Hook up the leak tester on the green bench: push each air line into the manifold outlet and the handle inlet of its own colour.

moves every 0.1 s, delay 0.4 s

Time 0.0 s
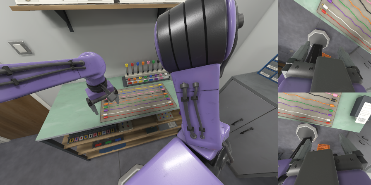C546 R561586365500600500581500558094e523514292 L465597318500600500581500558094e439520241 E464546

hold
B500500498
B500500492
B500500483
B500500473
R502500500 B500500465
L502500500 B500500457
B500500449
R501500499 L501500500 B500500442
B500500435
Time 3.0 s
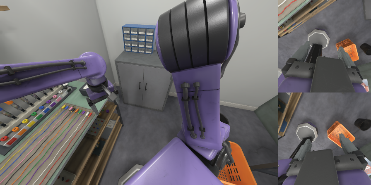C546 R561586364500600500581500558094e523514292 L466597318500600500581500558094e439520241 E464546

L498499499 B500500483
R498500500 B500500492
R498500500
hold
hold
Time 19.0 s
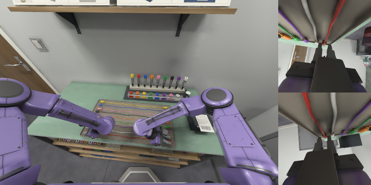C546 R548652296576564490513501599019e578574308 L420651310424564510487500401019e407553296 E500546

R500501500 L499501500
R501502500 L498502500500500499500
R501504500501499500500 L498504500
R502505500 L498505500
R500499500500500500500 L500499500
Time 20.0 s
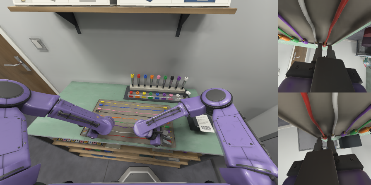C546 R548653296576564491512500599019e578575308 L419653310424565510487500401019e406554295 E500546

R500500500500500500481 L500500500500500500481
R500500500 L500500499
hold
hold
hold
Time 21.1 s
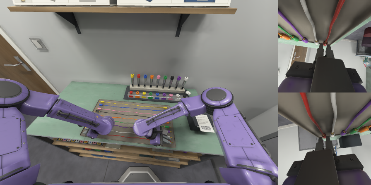C546 R548651296576564490512500599011e578574308 L419651310424565510487500401012e406553295 E500546

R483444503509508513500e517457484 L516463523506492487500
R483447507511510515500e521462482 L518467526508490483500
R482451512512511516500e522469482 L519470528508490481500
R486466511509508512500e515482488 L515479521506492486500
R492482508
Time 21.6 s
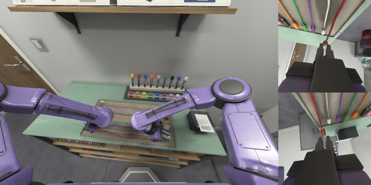C546 R542632296569572492517495598000e580558305 L423637316430571509492505400012e402544287 E500546

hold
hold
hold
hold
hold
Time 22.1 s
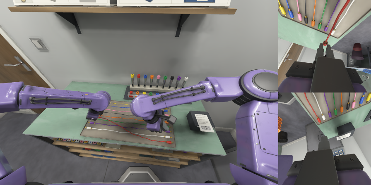C546 R537619300557582494528487595000e586550301 L428629323442581508504512401012e397543282 E500546

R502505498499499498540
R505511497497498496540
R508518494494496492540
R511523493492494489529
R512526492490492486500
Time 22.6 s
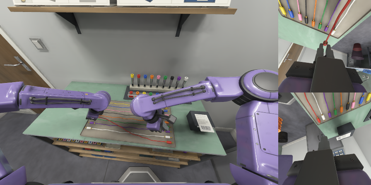C546 R537619300557582494528487595000e586550300 L428629323442581508504513401012e397543282 E500546

R513527492489492486500e478516511
R512526492491493488500e482518510
R511525492493495491500e489521509
R509523493
R507520494
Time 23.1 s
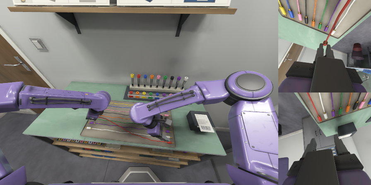C546 R541627298568572491519494598060e581553303 L428629323442581508504513401012e397543282 E500546

R504513497
R502507498
hold
hold
hold
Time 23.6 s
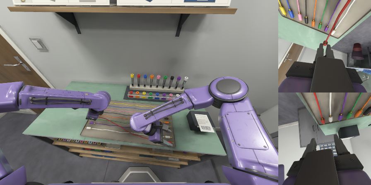C546 R545637295576564490514500599060e576560307 L428629323442581508504512401012e397543282 E500546

R500506501500499500461
R500514501
R501521501
R503524502
R505523501e505523503
R506519501
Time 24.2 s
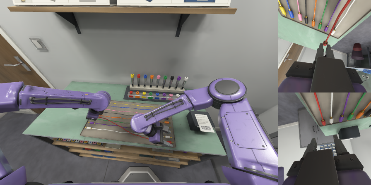C546 R545638294576564490513500599042e576562307 L428629323442581508504512401012e397543282 E500546

R504512500
R502506500
hold
hold
hold
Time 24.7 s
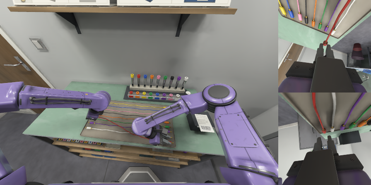C546 R546648295576564490513500599021e577570308 L428629323442581508503513401012e397543282 E500546

hold
R501500500
R502502501499500500500
R502503501
R503505501
R502505500
R502506500
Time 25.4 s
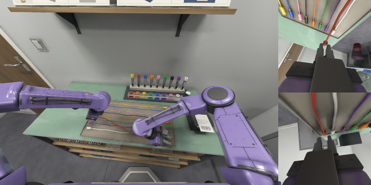C546 R547649295576564491513500599021e577572308 L428629323442581508504512401012e397543282 E500546

R502506499
R502506500
R503506500
R503506500
R503506500
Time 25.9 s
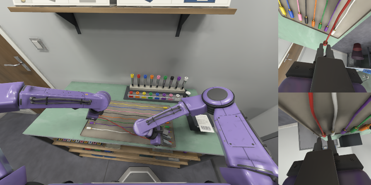C546 R548651295576564490513501599021e578573308 L428629323442581508504512401012e397543282 E500546

R502506500
hold
R501503500
R500500500
hold
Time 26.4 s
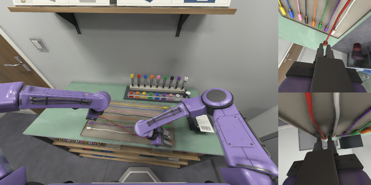C546 R549654295576564490513501599021e579576308 L428629323442581508504512401012e397543282 E500546

hold
hold
hold
hold
hold
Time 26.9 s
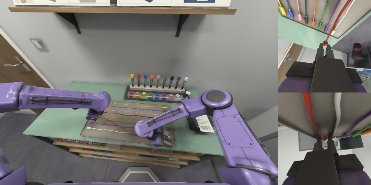C546 R549654295576564490513500599021e579576308 L428629323442581508504513401012e397543282 E500546

hold
R500500500500500500479
hold
hold
hold
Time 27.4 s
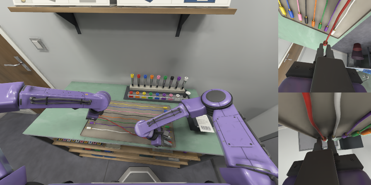C546 R549654295576564490513501599021e579576308 L428629323442581508504512401012e397543282 E500546

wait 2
L501506495499501502500
L502512489498502504500
L503522481496505509500
L504528475495507513500
L505534472493508516500e540508534
L505536473493508516500e544515536
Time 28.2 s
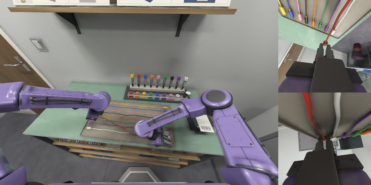C546 R549654295576564490513501599013e579576308 L429630322441581508503512401012e398543283 E500546

L504534480494507512500e537520531
L502530487496505508500e529521524
L501524494e516517515
R500500499 L500519498499501502510e508514510
L500511499500500500507
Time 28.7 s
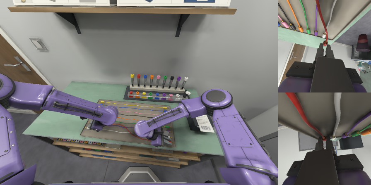C546 R549654295576564490513501599013e579576308 L430641313429570508493504400012e410545294 E500546

L500505500500500500500
hold
L500501500
L499502500
L499505500
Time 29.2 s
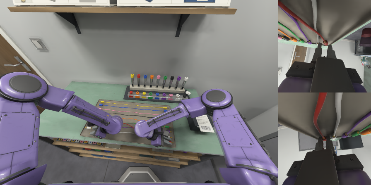C546 R549654295576564490513500599013e579576308 L430651310424564509488500401019e418552301 E500546

L498506499
L498507499
L499505499
hold
hold
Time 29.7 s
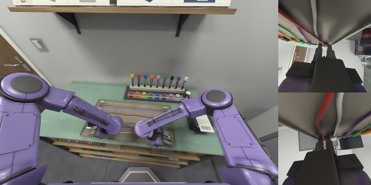C546 R549654295576564490513501599013e579576308 L430652310424564509488500401019e418553301 E500546

L500500500500500500481
hold
hold
hold
L500500500
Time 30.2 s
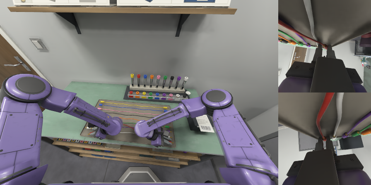C546 R549654295576564490513501599013e579576308 L430654310424564509488500401019e419554302 E500546

hold
hold
L500500500500500500510
L500500500500500500508
L500499500
hold
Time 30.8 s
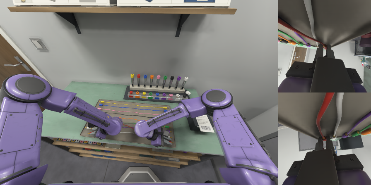C546 R549654295576564490513501599013e579576308 L430654310424564509488500401014e419554302 E500546

hold
hold
hold
L498499500500495500500
L496499499500490500500
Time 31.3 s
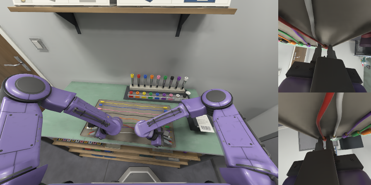C546 R549654295576564490513501599013e579576308 L430654310424564509488500401022e419554301 E500546

L494499499500486500500
L493500499500485500500e495501499
L493501498500484500500e494502499
L494501498500485500500e495503499
L496502499500489500500
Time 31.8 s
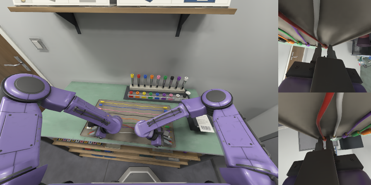C546 R549654295576564490513501599013e579576308 L429654310423564504495500400022e418554301 E500546

hold
hold
hold
L500500499500500500478
hold
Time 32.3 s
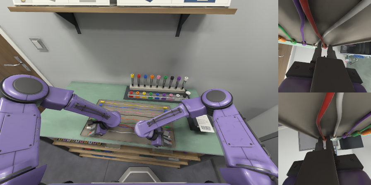C546 R549654295576564490513501599013e579576308 L427654309424564489515500401022e417554301 E500546

hold
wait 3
R498490500 L502492500
R495479501500501500500 L505482501
R490462501502502502500 L508468501501500498500
R487452501503503504500e501459494 L511459501502499496500e493470483
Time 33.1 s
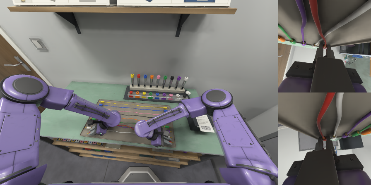C546 R549654295576564490513501599013e579576308 L427654309424564488516500401014e417554301 E500546

R484445501506505509500e510456490 L513454502505497492500e482468475
R483445502509508512500e518459486 L515453502508494488500e475470469
R482447507511510515500e522463483 L516455504510492485500e470474464
R481449513512511516500e522468482 L516456505510492483500e470478463
R480454522512510516500e521476484 L518458510510492483500e473484466
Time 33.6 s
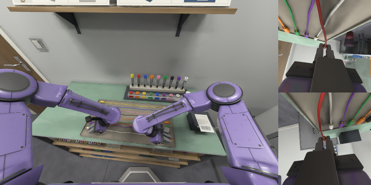C546 R546642296574567490515499599013e578567307 L429644309426567489516501401014e416547297 E500546

R479460531513510516500e518485488 L521461516510492482500e477490472
R479470541513510516500e515497493 L524467524511492482500e483496481
R479478548513511517500 L526473531511492482500e488500489
R480485553513511517500 L527481536511492483500e493504497
R481490555513510517500 L527486540511492482500e495508503
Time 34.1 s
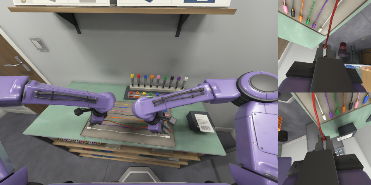C546 R538621301556583493530488595013e587552301 L436625312444583492528510404014e405537284 E500546

R481492556513510517500 L527491542511492482500e496511507
R481492556513510517500 L527494543511492482500e497512509
R480492557513510517500 L527496544511492482500e499512510
R481491557513510517500 L528496545512492482500e500513511
R481491557513510517500 L528496545512492482500
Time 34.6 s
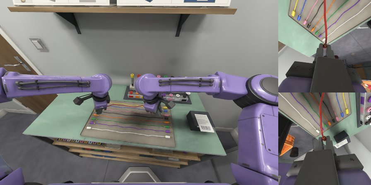C546 R529612321534594502548481586013e592554300 L447615325468595501542515411013e400537279 E500546

R481491557514510517500 L528496545512492482500
R480491557514510517500 L527495544512493482500
R480490557514510517500e491518507 L527495545512493482500
R480490557514510517500e490519507 L527495545512492482500
R481490557514510517500e488518507 L527495545512492481500
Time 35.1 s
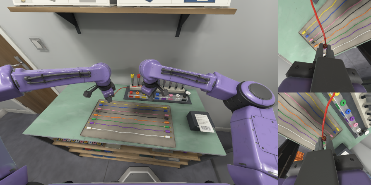C546 R521608345512598516565480573013e592562303 L459613344492599514557516419013e400541283 E500546

R481490557514510517500e487514506 L528495545512492481500
R482489557514510517500e485512506 L527495545512492481500
R481488557514510518500e482512507 L527499545512492482500
R481488558514510517500e481511505 L525505544511492482500
R481489560513510517500e475508506 L523516542511493483500
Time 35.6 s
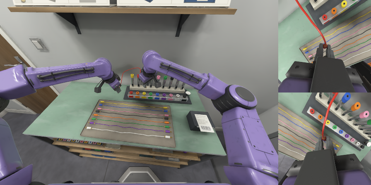C546 R513604369492594534579485559013e587568305 L470611363515594531569512429013e402546288 E500546

R481490561512509515500e466506506 L520526539510494485500e509525517
R483494558509506511500e458503506 L514534531507496490500
R486499552506504506500e449501504 L509537522
R491505541 L504534514502499498500
R496509530 L502528508
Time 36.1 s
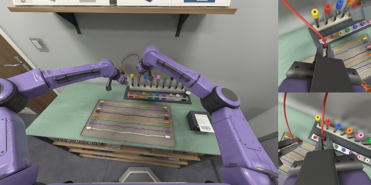C546 R505598396476581554590498543013e576573309 L482613383535580549579502439013e406554296 E500546

R498508517 L501518504
hold
hold
R500501500
hold
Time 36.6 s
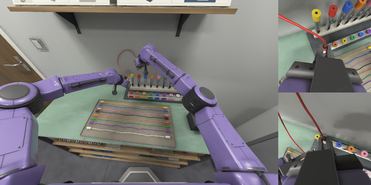C546 R502599412474577559592501540013e560573309 L484625390538577552581500441013e410561300 E500546

hold
R501506498 L502506498
R503513497 L505511496
R505518496500499500500 L506516494
R505518497 L506515495499500500500
R504512497 L504511497
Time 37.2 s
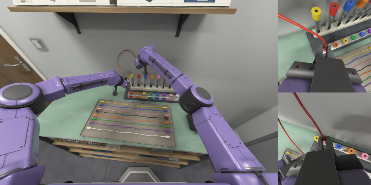C546 R501600413474576559592500540013e557573309 L484627390538577552581501441013e410562300 E500546

L502505498
R500501499
hold
hold
hold
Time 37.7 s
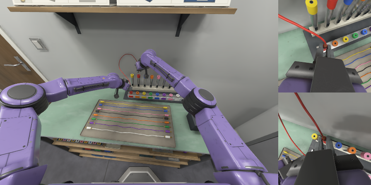C546 R503606412474576559591500541013e562576310 L486632388537577552581500441013e411563301 E500546

R500503500 L500503501501501499500
R500507500 L500507501
R500510500500501500500 L499511501
R500512500 L499512500
R500512500 L500512500
R500511500 L500511500
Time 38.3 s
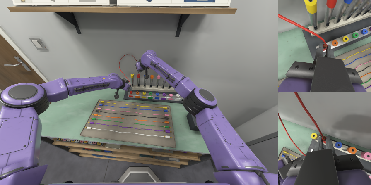C546 R503607412473576559591500541013e562576310 L486632388538577552581500441013e412563301 E500546

R500509500 L500509500
R500507500499500499500 L500507500499500501500
L500505500
hold
hold
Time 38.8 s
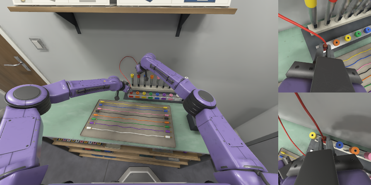C546 R503611412474577559592500540013e563578310 L486637389539576552580500440013e412565302 E500546

hold
R500508500 L500508501e501506502
R500513500498500499500 L500512501498500501500e501509502
R500517501497499499500 L500516501
R500518501496499499500 L500516501497500501500
R499521501495500499500 L500520501
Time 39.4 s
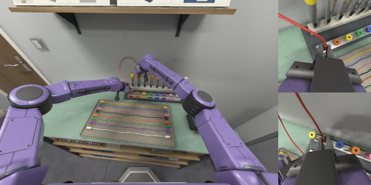C546 R503612413475577559592500540013e562578310 L486638389538577552580500440013e413566303 E500546

R499524501494500498500 L501523501496500502500
R499524501 L500522502
R499519501 L500519502
R499512501497499499500e501507499 L500511501497500501500
R500504500499499500500 L499503501499500500500
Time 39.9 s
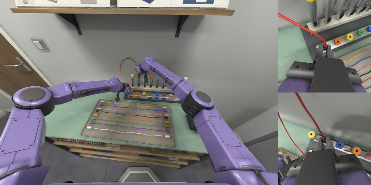C546 R503614414474576559592500540013e561580312 L486641390538577552581500441013e413568305 E500546

R500500500 L499499501500500500500
R500497500 L499496501
R500497500500500500500
hold
L500496501501500500500
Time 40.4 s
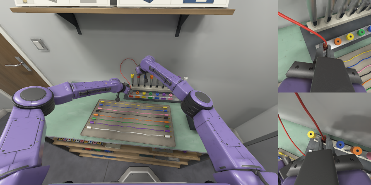C546 R503614413475577559592500540013e562580311 L486640389538576552581500441013e413567304 E500546

hold
hold
R500498500500500500515 L500498500501500500515
R500498499
R502493493 L497495496
R505490484 L494492491
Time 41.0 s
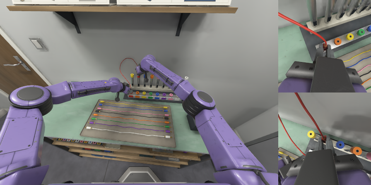C546 R503614412474577558592500540013e563579309 L486640388538577551581499441013e412566302 E500546

R510484471498499498500e538497499 L490485484499501500500
R512481459496497495500e540494496 L488480478499501501500
R512483454493494491500e531490496 L488480475497503505500
R510488456490492487500e517488497 L488484475495505510500e489486490
R509493461488490484500e504488499 L488489478493508515500
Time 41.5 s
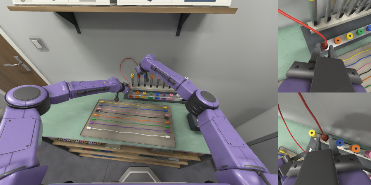C546 R504612409474577558592500540028e566579310 L485638387538577552581500441028e411565302 E500546

R508497464487490483500 L487493480491510518500
R508497465487490483500 L485495483491510519500
R508497464487490484500 L482497484490510519500
R509498464488490484500 L478498487490510520500
R511500465488490484500 L476500490490510520500
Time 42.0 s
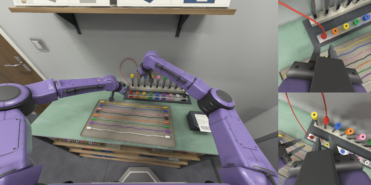C546 R509606392482586547587491549028e577576309 L480632377532583545576505436028e405559297 E500546

R513503467487490483500e497491499 L474501494491511520500
R516504468487490483500e497493500 L474502495491510519500
R518508470487490483500 L473502497491510519500
R521511472487490484500 L474502497490510519500
R524514476487490484500 L474502499490510520500
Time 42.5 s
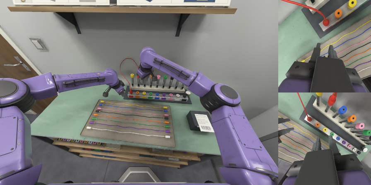C546 R512605377498595530576482563028e577569308 L471630372513595529563515424028e408555297 E500546

R526516480487490484500 L474502499491510520500e517501508
R527518484487490483500 L474503500491510520500e517503508
R527519488487490483500 L473503500491510519500e516504508
R526519490488490484500 L474502500491510519500e517503507
R526520492488490484500 L473501500491510520500e517503507
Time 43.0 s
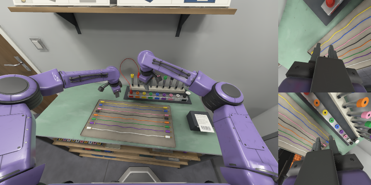C546 R522610365519597512559478578028e577567308 L459632370486598515543520412028e416553300 E500546

R527520493488490484500 L474501501491510520500
R527520493488490484500e493498501 L474502501491510520500
R527520493488490484500e491495501 L475503501491510519500
R526519494488491484500e490494500 L475503501491510519500
R525519494488491484500e488497501 L475504501491510519500
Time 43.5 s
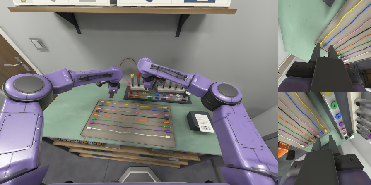C546 R532618361539592501544481588028e577567308 L449633370463593507526518405028e421554302 E500546

R525520495488490484500e488499501 L476505501491510520500
R524522495489490484500e488501501 L477508501492510519500
R523524495489490485500e486505503 L478510502492510518500
R520529495490492487500 L481515501494507514500
R517532496492494490500 L485520501496505510500
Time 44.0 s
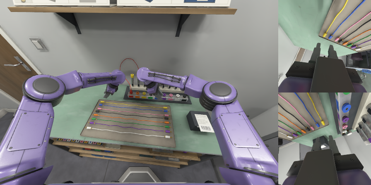C546 R543626358560580492527489596028e573566308 L438634371440580503508509401028e428557305 E500546

R512533498496496494500 L491522501
R507529499498498497500 L496520501
R502519499 L499513500
R500509499
hold
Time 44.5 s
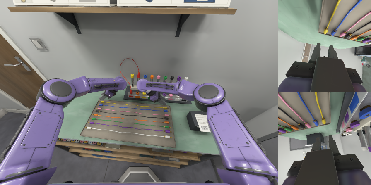C546 R552639356575565490513500599028e568571309 L430641372424565503495500400028e432564308 E500546

hold
hold
hold
R504507502500500500492 L496506501500503500495
R508514504500499500500 L492513502500505500500
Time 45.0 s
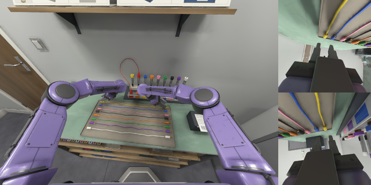C546 R553644356576564490513500599028e568575310 L429644372424564504495500400028e433566308 E500546

R510521505e505519501 L491521502500507500500
R508524505e505521500 L493523503500506500500e495507499
R505522503501499500500 L496522502e496512500
R503518501 L498517501500502500500e499512502
R501512500
L500505499
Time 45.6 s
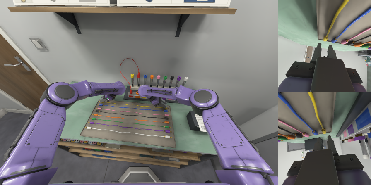C546 R555648357576564491512500599020e568577310 L427648372424565508490500401023e431567308 E500546

L500501500
hold
hold
R500501499500500500480 L500500500500500500477
L500500500
